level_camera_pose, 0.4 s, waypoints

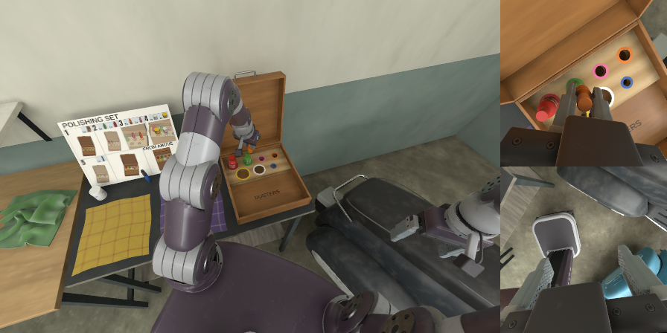R 403 495 138, 0 100 0, 93 0 -36, 94. L 1 646 592, 16 93 32, 90 1 -44, 23. Base. Head 21 54. Camera 798, 0 81 59, 100 0 0
R601624285500600500593500464094 L500662398516593532590501456023 B500500500 E500500

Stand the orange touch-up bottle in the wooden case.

R601624284500600500593500464094 L528673408510593535596500472017
